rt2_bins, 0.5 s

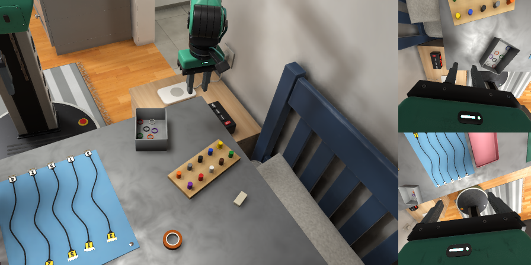R 575 43 298, 0 -1 -100, 0 -100 1, 110. L 522 538 155, 0 0 -100, 2 -100 0, 33. Camera 1176 241 819, -58 29 -77, 33 94 10

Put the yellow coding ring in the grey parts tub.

0 128 128 128 128 128 128 0 196 148 93 127 132 127 179
